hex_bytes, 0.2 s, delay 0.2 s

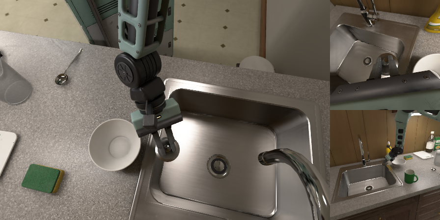R -7 483 81, 26 72 -64, -93 0 -37, 19. Camera 753, -3 93 36, 100 3 0

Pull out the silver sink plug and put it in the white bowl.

789A0D71A78E7DB86EFEF
